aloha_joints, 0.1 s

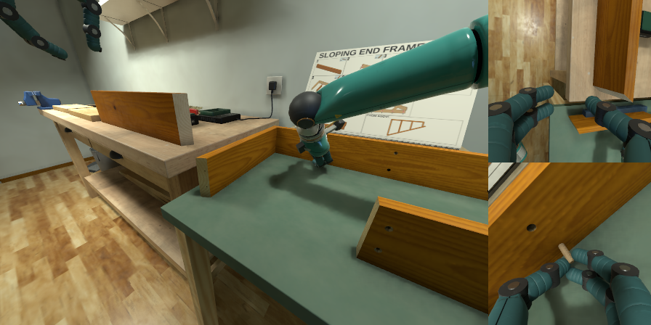R joints 88 39 -88 71 -140 76 52, 678 -235 26, 55 -45 -70, -83 -38 -41, 0, tips 0 -8 145, 12 10 147, -12 2 144. L joints 121 84 -89 108 -83 78 16, 521 279 298, 36 1 -93, 78 -56 29, 36, tips 0 27 146, 12 -26 146, -12 -26 147. Torso joints 456. Base. Head 0 25. Camera 198 0 234, 91 0 -42, 0 -100 0
[2.113, 1.462, -1.546, 1.882, -1.455, 1.366, 0.284, 0.29, 0.000, 0.027, 0.146, 0.012, -0.026, 0.146, -0.012, -0.026, 0.147, 1.540, 0.680, -1.542, 1.246, -2.439, 1.320, 0.910, 0.00, 0.000, -0.008, 0.145, 0.012, 0.010, 0.147, -0.012, 0.002, 0.144, 0.456, 0.000, 0.000, 0.000, 0.000, 0.435]

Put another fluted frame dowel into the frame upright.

[2.113, 1.462, -1.546, 1.883, -1.455, 1.367, 0.284, 0.29, 0.000, 0.027, 0.145, 0.012, -0.027, 0.146, -0.012, -0.027, 0.146, 1.539, 0.681, -1.542, 1.245, -2.439, 1.319, 0.909, 0.05, 0.000, -0.013, 0.145, 0.012, 0.014, 0.147, -0.012, 0.009, 0.145, 0.456, 0.000, 0.000, 0.000, 0.000, 0.434]
